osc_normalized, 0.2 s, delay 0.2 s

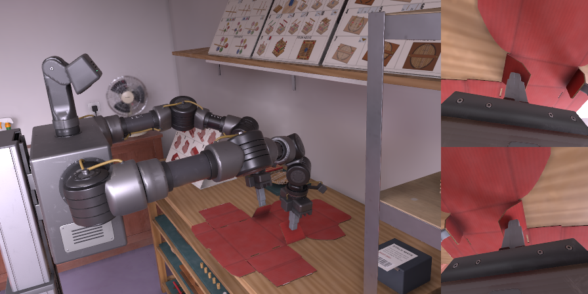R 664 -87 52, -1 20 -98, 5 -98 -20, 0. L 654 106 51, 1 -19 -98, 6 -98 19, 0. Base. Camera 38 -1128 720, 34 89 -30, 92 -38 -9

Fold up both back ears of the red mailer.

[-0.001, 0.018, -0.072, -0.159, -0.010, 0.000, 0.99, 0.000, -0.020, -0.074, 0.155, 0.009, 0.003, 1.00, 0.000, 0.000, 0.000]
